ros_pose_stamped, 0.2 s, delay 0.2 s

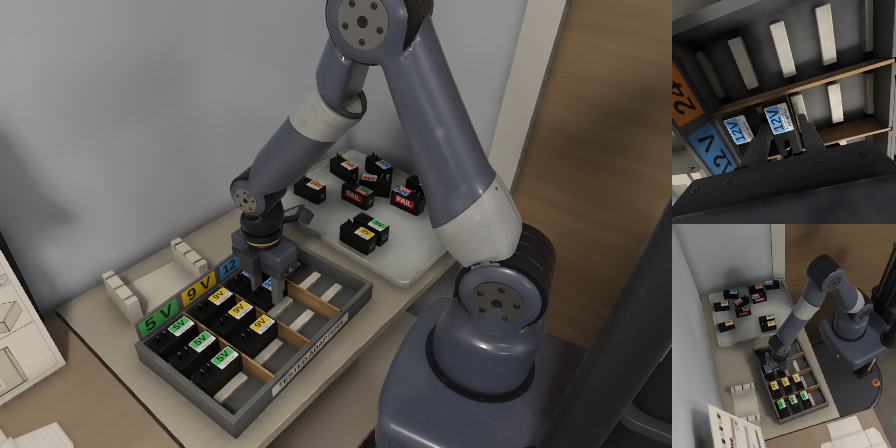R 442 12 44, 0 0 -100, -99 16 0, 40. Base. Camera 53 535 705, 35 -71 -62, -89 -46 3
pose: {position: {x: 0.4415, y: 0.0118, z: 0.0440}, orientation: {x: 0.647, y: -0.762, z: -0.002, w: 0.001}}
gripper: {position: 0.0404}
base: {forward: 0.0000, left: 0.0000, turn_left: 0.000}

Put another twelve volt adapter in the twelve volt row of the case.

pose: {position: {x: 0.4417, y: 0.0113, z: 0.0515}, orientation: {x: 0.647, y: -0.762, z: -0.002, w: 0.000}}
gripper: {position: 0.0380}
base: {forward: -0.0001, left: 0.0001, turn_left: 0.000}
